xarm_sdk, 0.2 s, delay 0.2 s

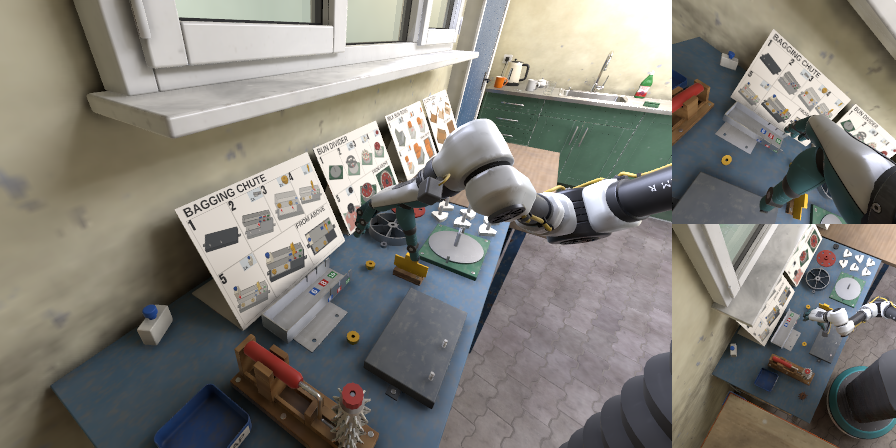R 383 -403 250, 0 0 -100, 75 -67 0, 96, tips 15 -12 123, 21 106 124, 4 106 125, -13 107 122, -28 104 102. Base. Camera 524 38 586, -9 -83 -55, -100 8 4
arm.set_servo_cartesian([382.6, -403.1, 249.6, 179.9, -0.1, 48.2])
arm.set_gripper_position(850)
arm.move_thumb(15.0, -12.0, 123.1)
arm.move_index(21.1, 105.7, 124.2)
arm.move_middle(4.0, 106.3, 125.3)
arm.move_ring(-12.5, 106.7, 121.6)
arm.move_little(-28.1, 104.4, 102.2)
base.move(0.0, 0.0, 0.0)

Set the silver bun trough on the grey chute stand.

arm.set_servo_cartesian([384.7, -403.2, 249.0, 179.9, -0.2, 48.2])
base.move(-10.3, -0.1, 1.9)
